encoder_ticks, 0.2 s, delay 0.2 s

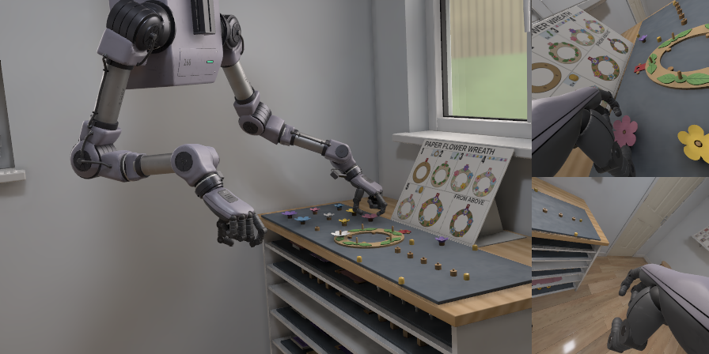R joints -31 1 125 -5 -58 11, 305 -290 149, 0 0 -100, 99 -15 0, 22, tips 15 21 109, 23 73 110, 5 43 74, -11 40 66, -27 37 59. L joints -7 37 71 61 -35 -33, 389 536 31, 0 0 -100, -99 13 0, 32, tips 15 -14 110, 24 -79 111, 5 -44 74, -11 -40 66, -27 -38 60. Torso joints 654. Base. Camera 904 -1498 519, -40 90 -16, 92 39 -7
1696,2065,3469,1989,1393,2173,22,15,21,109,23,73,110,5,43,74,-11,40,66,-27,37,59,1973,2472,2856,2746,1652,1670,32,15,-14,110,24,-79,111,5,-44,74,-11,-40,66,-27,-38,60,654,0,0,2048

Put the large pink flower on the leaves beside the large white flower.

1696,2065,3469,1990,1393,2173,22,15,21,109,23,72,110,5,43,74,-11,40,65,-27,38,59,1985,2463,2832,2754,1656,1645,32,15,-14,111,24,-79,112,5,-44,74,-12,-40,66,-27,-38,60,654,0,0,2048
